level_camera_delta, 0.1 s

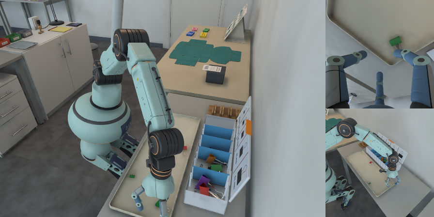R -30 666 381, -14 97 -19, 98 11 -16, 68, tips 0 -41 144, 38 22 145, -35 20 143. Base. Camera 714, 0 59 81, 100 0 0

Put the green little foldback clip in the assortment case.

R502485504502505498478t500512489i488493488m510494490 B500500500
